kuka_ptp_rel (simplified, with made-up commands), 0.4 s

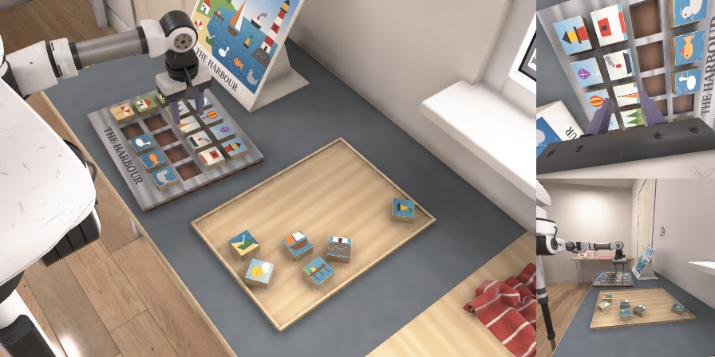R joints -83 87 89 106 92 92 80, 666 240 71, 0 0 -100, -97 23 -1, 48. Torso joints 583. Base. Camera 100 -552 982, 47 44 -76, 71 -71 3

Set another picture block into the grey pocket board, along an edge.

PTP_REL {A1 5.60, A2 -0.54, A3 -0.87, A4 7.21, A5 -0.02, A6 1.22, A7 -5.36}
GRIP(55.0)
SET_torso({t1 4.4})
